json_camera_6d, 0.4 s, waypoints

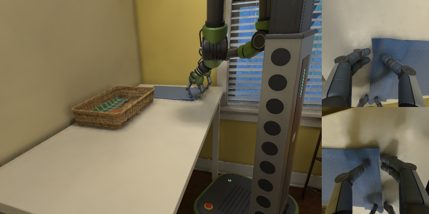R 285 -133 1506, -4 92 40, 91 20 -37, 22, tips 0 -20 146, 12 19 146, -12 20 146. L 205 -65 1340, -4 92 40, -91 -20 37, 23, tips 0 20 146, 12 -19 147, -12 -20 147. Base. Camera 1220, -7 -93 -35
{"right": {"position": [0.285, -0.133, 1.506], "rotation": [0.419, -0.345, 0.840, 0.907, 0.198, -0.371], "gripper": 0.022, "thumb": [0.000, -0.020, 0.146], "index": [0.012, 0.019, 0.146], "middle": [-0.012, 0.020, 0.146]}, "left": {"position": [0.205, -0.065, 1.340], "rotation": [-0.416, 0.349, -0.839, -0.908, -0.197, 0.369], "gripper": 0.023, "thumb": [0.000, 0.020, 0.146], "index": [0.012, -0.019, 0.147], "middle": [-0.012, -0.020, 0.147]}, "base": [0.000, 0.000, 0.000]}

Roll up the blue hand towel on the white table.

{"right": {"position": [0.286, -0.131, 1.505], "rotation": [0.419, -0.346, 0.839, 0.907, 0.201, -0.370], "gripper": 0.022, "thumb": [0.000, -0.019, 0.146], "index": [0.012, 0.020, 0.146], "middle": [-0.012, 0.019, 0.146]}, "left": {"position": [0.206, -0.063, 1.341], "rotation": [-0.417, 0.349, -0.839, -0.908, -0.196, 0.370], "gripper": 0.022, "thumb": [0.000, 0.020, 0.145], "index": [0.012, -0.018, 0.146], "middle": [-0.012, -0.020, 0.147]}, "base": [0.000, 0.000, 0.000]}
